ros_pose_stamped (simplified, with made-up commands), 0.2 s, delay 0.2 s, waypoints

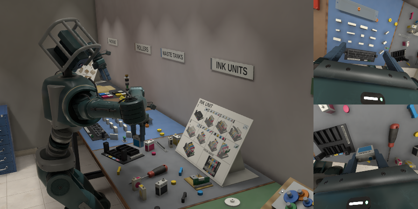R 278 -238 145, -1 0 -100, 35 -94 0, 49. L 316 387 318, 33 -16 -93, -2 -99 16, 110. Base. Camera -214 -1623 703, 38 89 -27, 91 -40 -4
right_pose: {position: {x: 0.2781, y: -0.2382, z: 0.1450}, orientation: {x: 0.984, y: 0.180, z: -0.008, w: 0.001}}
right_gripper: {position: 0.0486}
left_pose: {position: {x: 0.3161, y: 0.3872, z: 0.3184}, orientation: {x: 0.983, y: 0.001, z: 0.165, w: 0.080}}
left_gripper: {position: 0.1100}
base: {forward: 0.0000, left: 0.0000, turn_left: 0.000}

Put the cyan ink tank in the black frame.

right_pose: {position: {x: 0.2819, y: -0.1630, z: 0.1459}, orientation: {x: 0.871, y: 0.492, z: -0.007, w: -0.001}}
right_gripper: {position: 0.0373}
left_pose: {position: {x: 0.3156, y: 0.3868, z: 0.3190}, orientation: {x: 0.983, y: 0.000, z: 0.167, w: 0.080}}
base: {forward: 0.0004, left: 0.0003, turn_left: 0.000}
